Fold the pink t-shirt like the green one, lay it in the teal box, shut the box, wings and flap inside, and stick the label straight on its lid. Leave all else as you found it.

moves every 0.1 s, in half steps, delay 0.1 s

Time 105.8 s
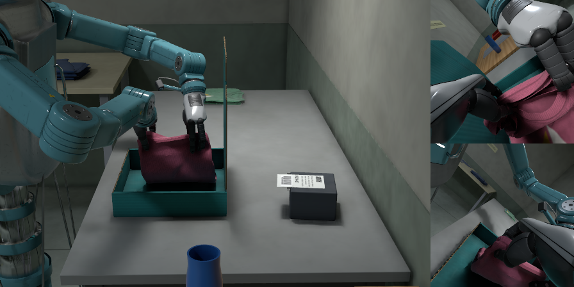C521 R455638617503596527509473596001t516541623i523557625m505558626e432594511 L485640617500600498476502597000t520462625i522445626m503450624e442589700

R499456540494500500500 L500458538
R499456540494500500500 L500460538497500500500
R499456540493500502500 L502460537497500500500
R499458540493500502500 L499460537497500500500e489476533
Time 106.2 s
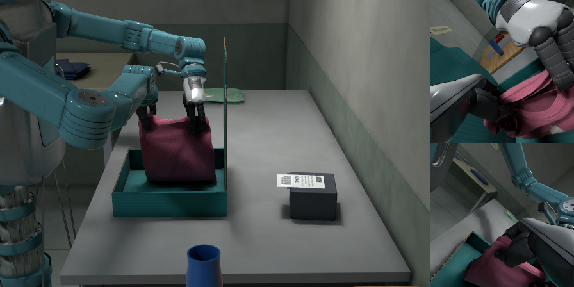C521 R455629625502597522508478597001t516541623i523557625m505558626e439590519 L485631625501600495476505597000t520462625i522445626m503449624e440586708

R499458540494500500500 L500458538
R498458541494500500500 L500460538497500500500
R499458543494500500500 L500462538
R500460541494500500500 L499462540497500500500
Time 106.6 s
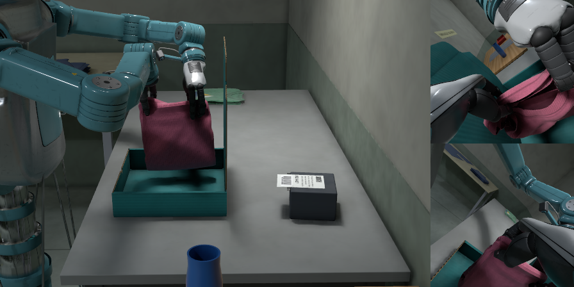C521 R454620633501598518509482598001t516541623i523557625m505558626e445585529 L485623633501600493476507597000t520462625i522445626m503449624e437582715

R499460540494500500500 L499460540
R499460540494500500500 L500464538
R499466534494500500500 L500470533499500499500
R498478526 L498478523
